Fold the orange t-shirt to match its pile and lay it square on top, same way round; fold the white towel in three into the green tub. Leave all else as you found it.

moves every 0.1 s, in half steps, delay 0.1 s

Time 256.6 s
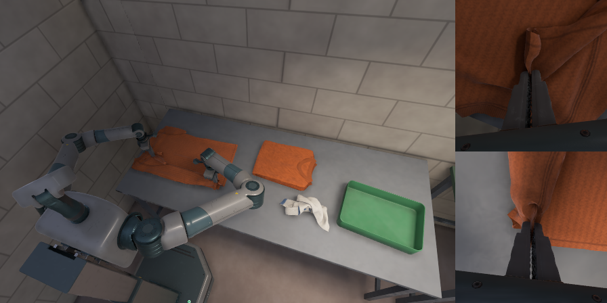C554 R448823420500600501533499594004e501739356 L336834485500600501526501404003e263744447

R497478424e523486457
R495484421e521490456
R491492423
R487500428
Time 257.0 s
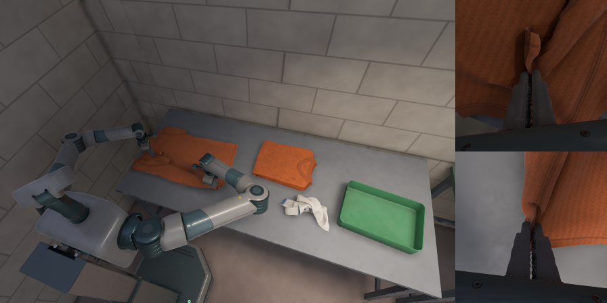C554 R448821408500600501533499594004e505736348 L337834485500600501526501404003e263744447

R485510431
R483520434
R485528438
R486532446
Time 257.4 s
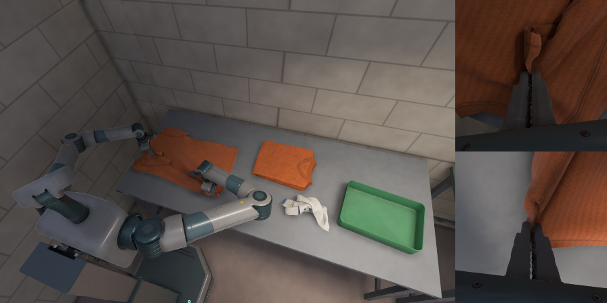C554 R445824399500600501533500594004e507738343 L337834485500600500526500404003e263744447

R488530458
R491526467
R495516479
hold
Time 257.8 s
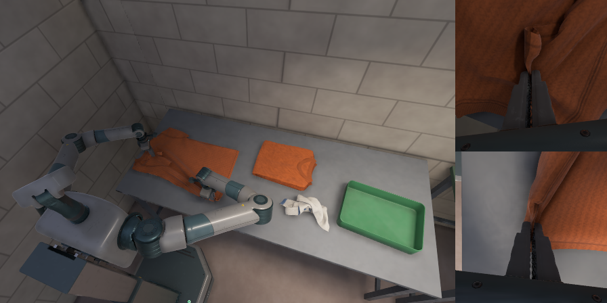C554 R444828394499600501533500594004e507740340 L337834484500600500526500404003e263744447

hold
hold
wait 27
R498512499500502497500
R496526499
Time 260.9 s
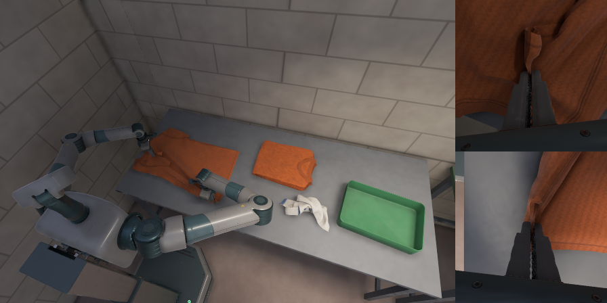C554 R444828394500600500533500594004e507741340 L337834484500600500526500404003e263744447

R493540500
R492542501
R494534501498500499500
hold
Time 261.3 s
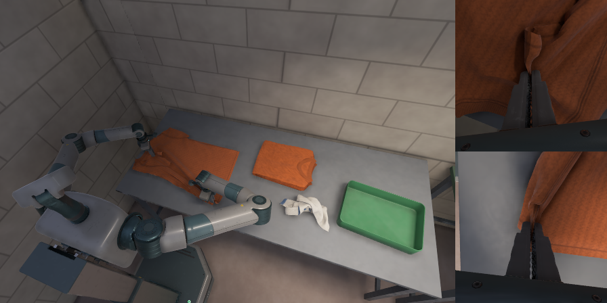C554 R442835394500600500534500594004e505744342 L337834484500600500526500404003e263744447

hold
hold
hold
R500500497498500499514
hold
